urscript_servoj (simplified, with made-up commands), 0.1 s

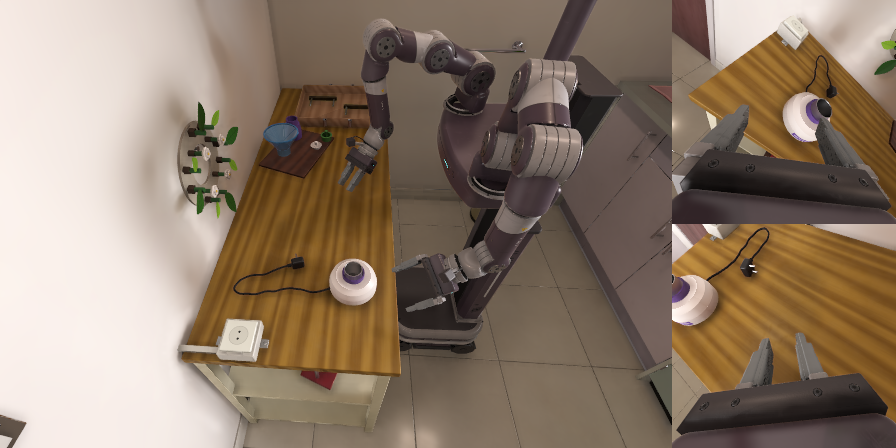R joints -12 62 0 130 153 56 -7, 442 -20 121, 51 49 -71, 69 -72 -1, 34. L joints 78 11 81 92 -71 -55 -160, 281 402 145, 81 6 -59, 32 -88 34, 94. Torso joints 852. Base. Camera 427 853 897, 4 -66 -75, -100 -5 -1
right: servoj([-0.2140, 1.0863, 0.0085, 2.2619, 2.6757, 0.9730, -0.1289])
right: rq_move(164)
left: servoj([1.3687, 0.1904, 1.4217, 1.6038, -1.2407, -0.9633, -2.7905])
left: rq_move(0)
set_torso([0.852])
set_base([0.000, 0.000, 0.0000])

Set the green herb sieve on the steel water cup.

right: servoj([-0.0553, 0.9550, 0.2592, 2.1609, 2.6543, 0.9857, -0.1544])
left: servoj([1.3689, 0.1899, 1.4218, 1.6040, -1.2399, -0.9629, -2.7910])
